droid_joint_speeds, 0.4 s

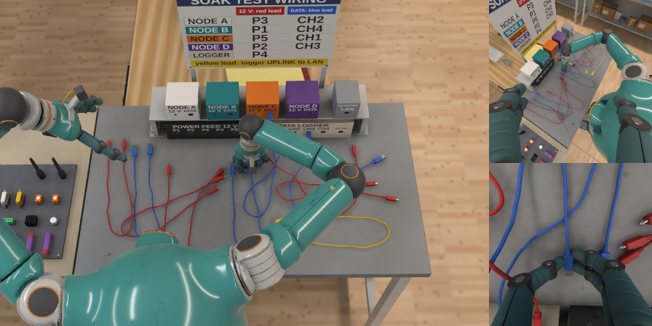R joints 61 73 -51 109 81 -84 -39, 450 -299 877, 5 3 -100, 5 100 3, 10, tips 0 -17 145, 12 10 146, -12 10 146. L joints 130 59 -37 96 -54 96 -71, 295 29 1414, 19 -60 -78, -95 -30 0, 126, tips 0 75 145, 12 -74 147, -12 -74 147. Torso joints 468. Base. Camera -428 -143 2433, 50 -8 -86, -19 -98 -2

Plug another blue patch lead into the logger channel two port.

[0.04, 0.01, 0.02, 0.01, 0.04, -0.04, 0.01, 1.00, 0.000, 0.026, -0.015, 0.000, -0.021, -0.009, 0.000, -0.024, -0.011, 0.00, 0.00, 0.00, 0.00, 0.00, 0.00, 0.00, 0.00, 0.000, 0.000, 0.000, 0.000, 0.000, 0.000, 0.000, 0.000, 0.000, 0.000, 0.000, 0.000, 0.000]
